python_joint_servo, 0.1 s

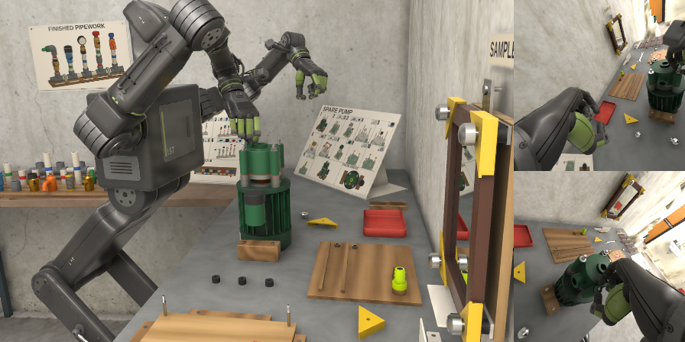R joints 134 -5 -95 112 114 -102 155, 284 36 258, 0 0 -100, 70 -72 0, 7, tips 18 32 106, 18 63 108, 7 43 74, -10 40 66, -22 39 59. L joints 115 86 -79 115 118 -75 4, 370 298 338, 0 -26 -97, -82 55 -15, 8, tips 18 -30 106, 18 -64 108, 6 -44 74, -10 -40 66, -22 -39 60. Torso joints 325. Base. Camera 724 -1034 487, -36 90 -25, 93 36 -5
right.servo_j([2.335, -0.083, -1.650, 1.959, 1.982, -1.774, 2.702])
right.gripper.move(0.007)
right.move_thumb(0.018, 0.032, 0.106)
right.move_index(0.018, 0.063, 0.108)
right.move_middle(0.007, 0.043, 0.074)
right.move_ring(-0.010, 0.040, 0.066)
right.move_little(-0.022, 0.039, 0.059)
left.servo_j([2.001, 1.504, -1.384, 1.999, 2.066, -1.311, 0.073])
left.gripper.move(0.008)
left.move_thumb(0.018, -0.030, 0.106)
left.move_index(0.018, -0.064, 0.108)
left.move_middle(0.006, -0.044, 0.074)
left.move_ring(-0.010, -0.040, 0.066)
left.move_little(-0.022, -0.039, 0.060)
torso.move(0.325)
base.move(0.000, 0.000, 0.000)

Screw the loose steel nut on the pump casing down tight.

right.servo_j([2.280, 0.056, -1.571, 2.161, 1.725, -1.668, 2.332])
right.move_middle(0.007, 0.043, 0.073)
right.move_little(-0.021, 0.039, 0.059)
left.gripper.move(0.009)
left.move_thumb(0.018, -0.030, 0.107)
left.move_little(-0.021, -0.039, 0.060)
